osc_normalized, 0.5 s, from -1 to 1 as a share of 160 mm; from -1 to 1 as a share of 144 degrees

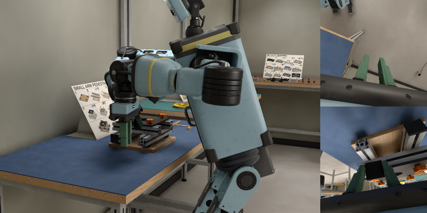R 313 -169 136, -31 -54 -78, 87 -50 0, 39. L 302 415 212, 0 0 -100, 23 97 0, 22. Base. Camera 191 1578 525, 1 -98 -17, -100 -1 1

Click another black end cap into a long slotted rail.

[-0.043, 0.199, -0.333, -0.027, 0.015, 0.030, 0.48, 0.000, 0.000, 0.000, 0.000, 0.000, 0.000, 0.61, 0.000, 0.000, 0.000]
